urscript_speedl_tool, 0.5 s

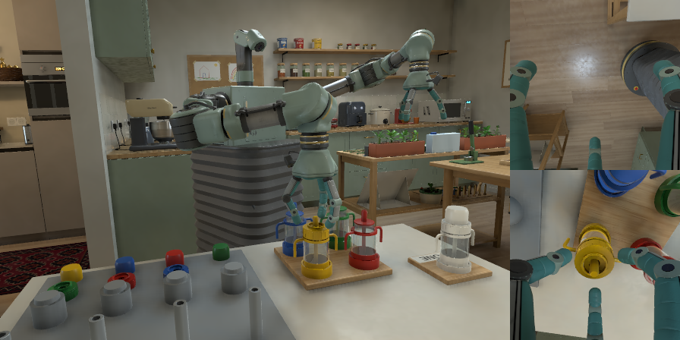R 123 229 704, 1 100 -1, 100 -1 2, 64, tips 0 -40 146, 35 20 147, -34 20 147. L 556 37 1177, 0 100 0, -73 0 -68, 142, tips 0 82 147, 71 -41 147, -71 -41 147. Base. Camera 373, -1 17 99, 100 4 0

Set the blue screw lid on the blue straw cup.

speedl(in_tool([0.007, -0.129, -0.012, 0.01, 0.01, -0.53]), a=5) # right
rq_move(141) # right
set_thumb([0.000, 0.000, 0.000]) # right
set_index([0.000, 0.000, 0.000]) # right
set_middle([0.000, 0.000, 0.000]) # right
speedl(in_tool([0.000, 0.000, 0.000, 0.00, 0.00, 0.00]), a=5) # left
rq_move(0) # left
set_thumb([0.000, 0.000, 0.000]) # left
set_index([0.000, 0.000, 0.000]) # left
set_middle([0.000, 0.000, 0.000]) # left
set_base([0.000, 0.000, 0.000])
